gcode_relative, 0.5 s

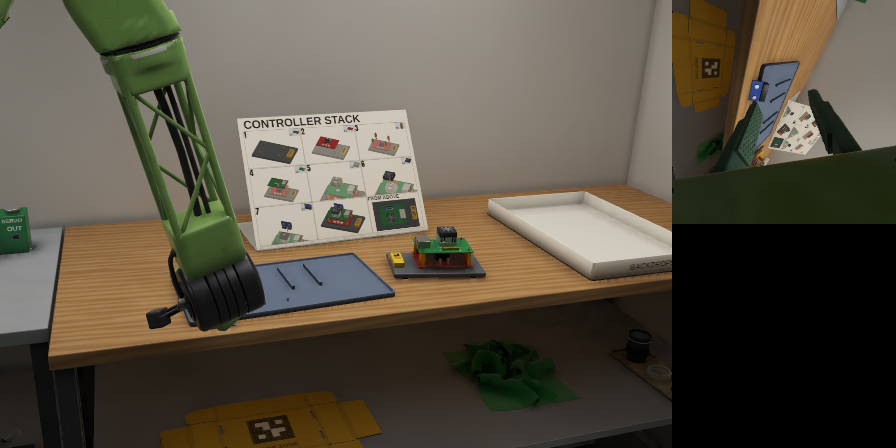R 744 37 915, 27 85 -45, -45 52 73, 60. Base. Camera 310 -920 1402, 55 76 -33, 81 -58 2

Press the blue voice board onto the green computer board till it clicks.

G91 G1 X34.3 Y-0.7 Z-0.8 A-9.7 B-36.3 C19.9 S60.3
